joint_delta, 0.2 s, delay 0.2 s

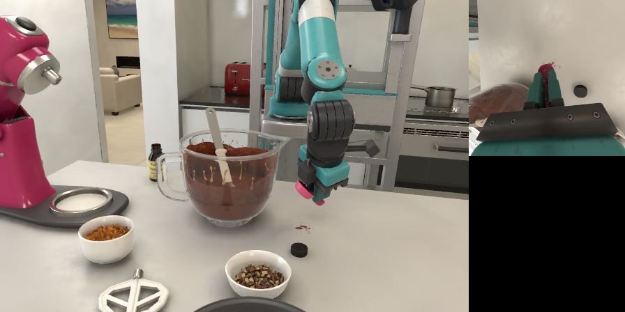R joints -11 46 92 -6 66 67, 650 -2 103, -42 -4 -91, 70 62 -35, 9. Torso joints 775. Camera 1377 -13 418, -92 -22 -32, -23 97 1

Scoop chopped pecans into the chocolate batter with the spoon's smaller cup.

R509519409618495537491
